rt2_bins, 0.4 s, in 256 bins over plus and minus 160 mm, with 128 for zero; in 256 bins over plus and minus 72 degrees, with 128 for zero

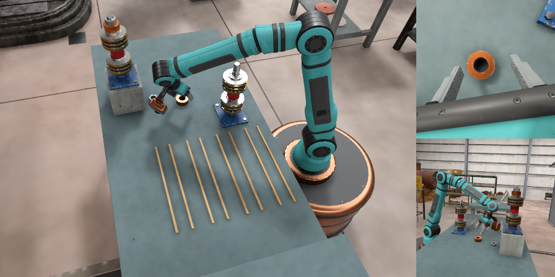R 635 -297 66, -40 -30 -87, -61 79 1, 80. Camera 890 746 1111, -22 -58 -79, -95 30 4

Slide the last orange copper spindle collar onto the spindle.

0 128 124 126 128 128 128 71
